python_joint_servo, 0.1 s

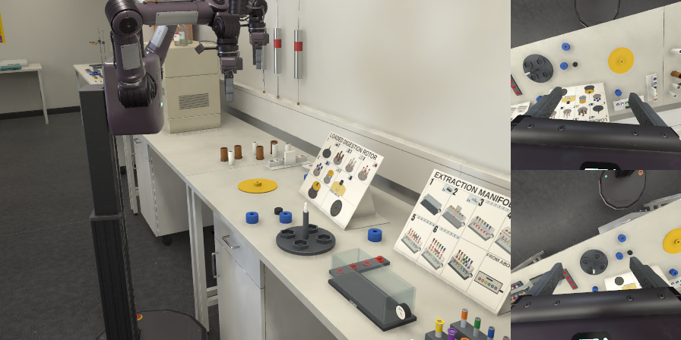R joints 2 145 17 108 -84 58 119, 387 -356 527, -1 1 -100, 0 100 1, 110. L joints 156 -10 -146 68 -61 84 155, 517 11 575, -1 1 -100, 0 100 1, 110. Torso joints 930. Base. Camera 312 -1953 810, 9 94 -32, 99 -10 -2
right.servo_j([0.037, 2.535, 0.303, 1.878, -1.469, 1.008, 2.078])
right.gripper.move(0.110)
left.servo_j([2.722, -0.180, -2.544, 1.180, -1.058, 1.460, 2.698])
left.gripper.move(0.110)
torso.move(0.930)
base.move(0.000, 0.000, 0.000)

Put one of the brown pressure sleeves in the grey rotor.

right.servo_j([0.046, 2.542, 0.326, 1.895, -1.472, 1.015, 2.100])
left.servo_j([2.736, -0.148, -2.534, 1.211, -1.067, 1.442, 2.690])
base.move(-0.017, 0.043, -0.027)
